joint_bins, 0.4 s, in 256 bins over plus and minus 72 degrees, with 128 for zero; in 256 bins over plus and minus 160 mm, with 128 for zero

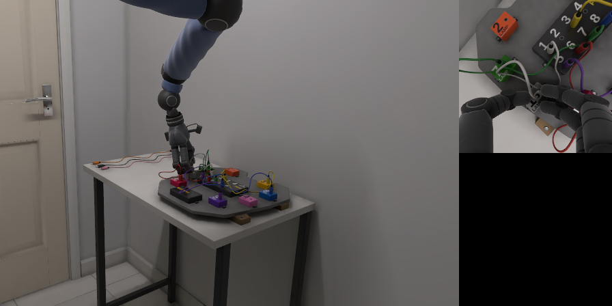R joints 78 48 -108 96 -66 -29 -58, 762 -404 879, 20 -22 -95, -95 -28 -13, 14, tips 0 -19 159, 15 18 160, -15 18 159. Torso joints 913. Base. Camera -452 -1096 1335, 88 39 -27, 42 -91 6

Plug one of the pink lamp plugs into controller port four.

136 130 130 144 115 132 142 23 128 128 128 128 128 128 128 126 128 128 128 128 128
